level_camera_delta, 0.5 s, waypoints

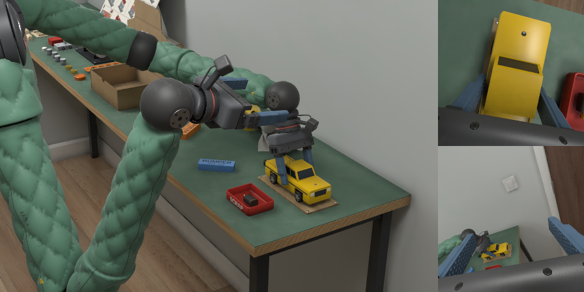R 76 493 1229, 77 20 61, 57 21 -79, 110. L 206 891 1682, 19 92 -33, -86 0 -51, 72. Base. Camera 935, 0 43 90, 100 0 0

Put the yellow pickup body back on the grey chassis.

R500500500500500500500 L502499499500500500496 B500500500
